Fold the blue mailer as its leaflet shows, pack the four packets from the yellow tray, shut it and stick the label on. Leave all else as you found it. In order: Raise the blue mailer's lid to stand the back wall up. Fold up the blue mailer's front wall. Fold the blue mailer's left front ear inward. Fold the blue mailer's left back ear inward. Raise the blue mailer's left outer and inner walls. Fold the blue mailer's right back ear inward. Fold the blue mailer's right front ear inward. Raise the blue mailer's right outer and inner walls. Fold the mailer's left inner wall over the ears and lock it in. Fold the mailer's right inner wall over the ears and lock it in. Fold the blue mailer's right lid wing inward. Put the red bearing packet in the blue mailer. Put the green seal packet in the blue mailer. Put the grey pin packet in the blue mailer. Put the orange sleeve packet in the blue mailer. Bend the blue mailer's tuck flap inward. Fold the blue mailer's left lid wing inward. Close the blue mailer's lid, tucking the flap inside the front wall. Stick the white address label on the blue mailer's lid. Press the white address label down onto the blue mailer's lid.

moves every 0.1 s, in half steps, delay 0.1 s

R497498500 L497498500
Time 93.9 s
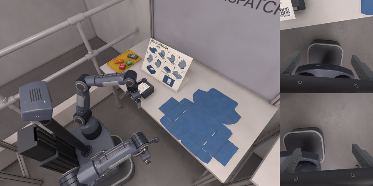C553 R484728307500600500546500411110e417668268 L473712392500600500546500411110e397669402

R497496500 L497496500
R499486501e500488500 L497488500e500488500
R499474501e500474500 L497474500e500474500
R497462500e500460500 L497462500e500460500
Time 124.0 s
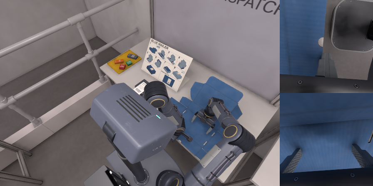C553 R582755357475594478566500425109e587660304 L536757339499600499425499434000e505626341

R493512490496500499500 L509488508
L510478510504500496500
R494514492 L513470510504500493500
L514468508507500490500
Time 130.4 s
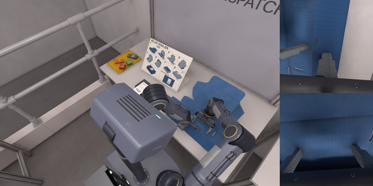C553 R582755358475594478565500424109e587659304 L558748359523595519427530439000e504626337

L470478474
L457482464
L453494460
L454506461
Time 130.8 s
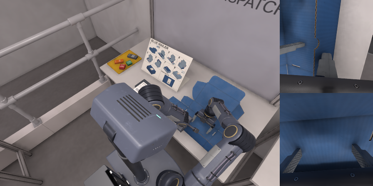C553 R582755358475594478565500424109e587659304 L553745355524595520427531439000e499623333

L457512464
L471508478
L487504490
hold
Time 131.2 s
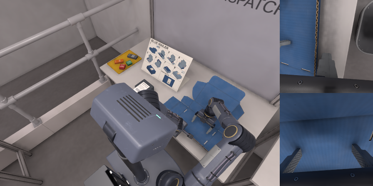C553 R582755358475594478565500424109e587659304 L546746348524595520427531439000e495622327

L499500499
L496498501497496500500
L475498520489480500500
L453498543479462502500
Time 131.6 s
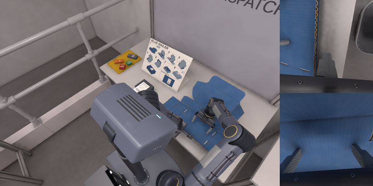C553 R582755358475594478565500424109e587659304 L545746348524595519427530438000e495622327

L439498555473452502500
L439498555472448500500
L437498553472450500500
L439498555470450502500e445502577
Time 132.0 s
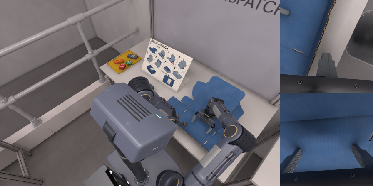C553 R582755358475594478565500424109e587659304 L535746358519598509450517415000e488619344

L440498553470450502500e444504566
L441498555472450503500
L441498555473450502500
L446500553475450500500
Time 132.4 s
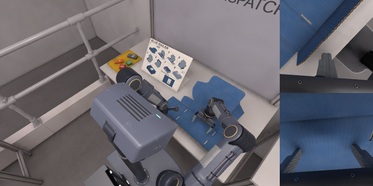C553 R582755358475594478565500424109e587659304 L522746370517598494483497401000e476620359

L461504551476450496500
L480510550479450493500
L501516548484448490500
L516522544488448486500
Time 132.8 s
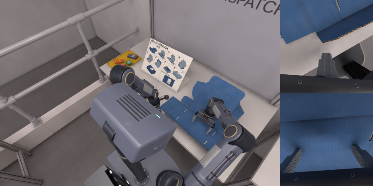C553 R582755358475594478565500424109e587659304 L514747381523596484519479404000e469622367

L528524543491448483500
L529522539493450485500
L520514525496466490500
hold
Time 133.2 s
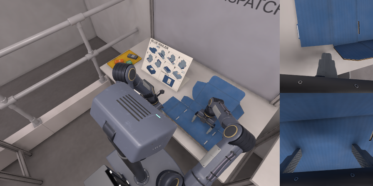C553 R582755358475594478565500424109e587659304 L518751389537592487546469417000e470627376

hold
hold
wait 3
L499498496
hold
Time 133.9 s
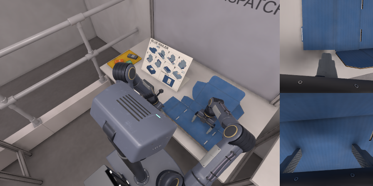C553 R582755358475594478565500424109e587659304 L520752391541591490553467422000e469628378

hold
hold
L511500483
L522500469
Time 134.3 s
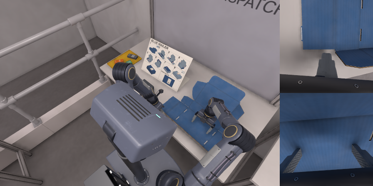C553 R582755358475594478565500424109e587659304 L520752391541591490553467422000e469628377

L531494474
L535488495
L550482506
L561480506
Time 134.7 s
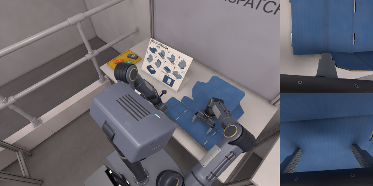C553 R582755357475594478565500424109e587659304 L526751388541591490554468422000e472627376

L572478498
L576480485
L577484469
L570490457
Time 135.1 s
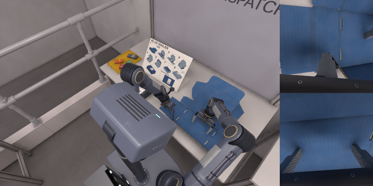C553 R582755357475594478566500425109e587659304 L538746390541591491554468422000e480626372

L560494447e546500472
L549498441
L526500459
L504500487
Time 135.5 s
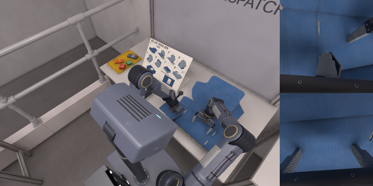C553 R582755357475594478566500425109e587659304 L552745378540591490554467422000e489626367

L475498529
L451498562
L433502575
L430506572
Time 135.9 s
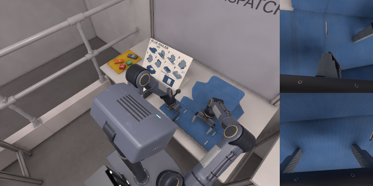C553 R582755357475594478566500425109e587659304 L546745385541591490553467422000e486626369

L456504580
L489500595
L524508596
L549518587e561542537
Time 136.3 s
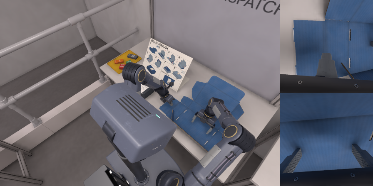C553 R582755357475594478566500425109e587659304 L539746403541591489553467422000e481629376

L572526575e574552536
L577526567e570556532
L550518540e544540521
L520506514
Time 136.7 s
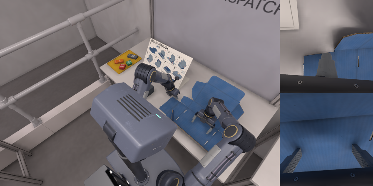C553 R582755357475594478566500425109e587659304 L553751419540591489553467422000e495639383

L503498500
hold
L503500500
L526508508
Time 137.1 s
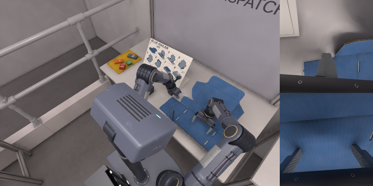C553 R582755357475594478566500425109e587659304 L554752419541591490553467422000e497641384

L550514515
L550512501
L529502481
L502484469
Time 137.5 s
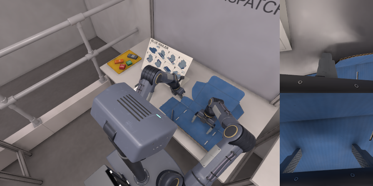C553 R582755357474594478566500425109e587659304 L562754420540591489553467422000e502645385

L482470463
L478460448
L485458438
L498460428
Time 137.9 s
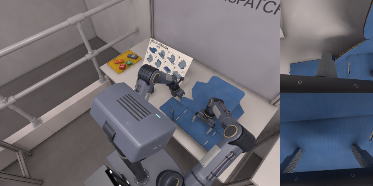C553 R582755357475594478566500425109e587659304 L559748413541591490554468422000e499639381

L509466422
L523476422
L534486425
L547498434
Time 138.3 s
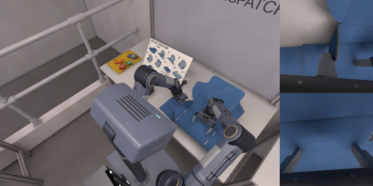C553 R582755357475594478566500425109e587660304 L561742398541591490554467422000e496631372

L549504447
L520502480
L479496519e492498506
L451498556
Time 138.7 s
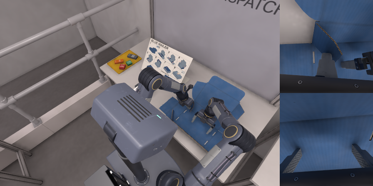C553 R582755357475594478566500425109e587659304 L568743390540591490554467422000e500631367

L443504573499500501500
L436510577502498507500
L425512572505498518500
L412510556508498530500
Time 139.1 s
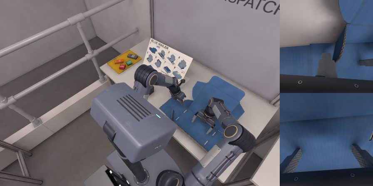C553 R582755357475594478566500425109e587659304 L557743403539592490555468422000e496632373

L397506548509496539500
L393504541511496544500
L397508537511496544500e536504474
L427530524509496531500e542518491
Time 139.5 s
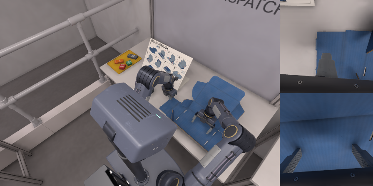C553 R582755357475594478566500425109e587659304 L535745415512599497562490422000e498632370

L456550513505496518500e541528506
L482540505503498508500e527522512
L494516500e513510504
hold
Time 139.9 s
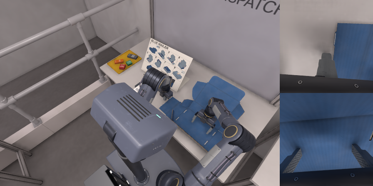C553 R582755357475594478566500425109e587659304 L527753418500600500564500423000e505635371

hold
L498508493500498500500
R499514496 L496516487
L497520489500498500500
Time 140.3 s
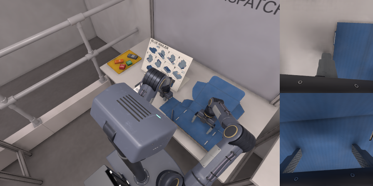C553 R582755357475594478566500425109e587659304 L527754417500600500565500424000e505636370

L503518491
R497514497 L506512491
R496514499 L507502490
R494514500 L510502487
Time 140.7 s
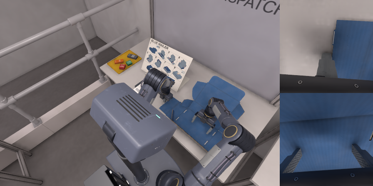C553 R582755357474594478566500425109e587660304 L527756416500600501565501424000e507637371

R493514502 L510500487
L508492489499500499500
L508482489
L510472487496500496500
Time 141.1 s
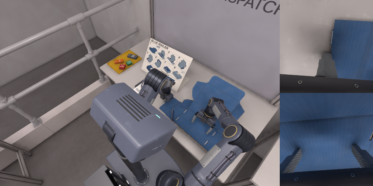C553 R582755357474594477566500425109e587660304 L528756415499600501566501425000e507637370

L511468486493500493500
L514468483487500490500
R494514500 L515470481486500489500
L518472479487502487500
